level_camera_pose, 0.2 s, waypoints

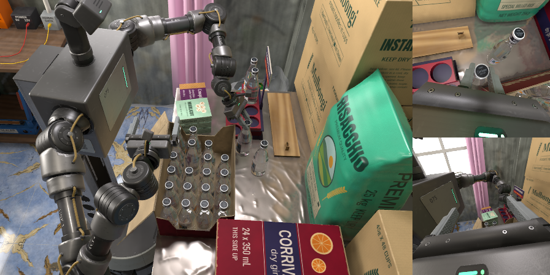R -132 727 648, 9 7 99, 99 -11 -8, 110. L 191 1085 957, 57 77 -29, -45 0 -89, 29. Base. Camera 1279, 1 78 63, 100 -1 0
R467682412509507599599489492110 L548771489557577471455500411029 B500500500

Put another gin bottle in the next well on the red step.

L548768489557577471455500411000
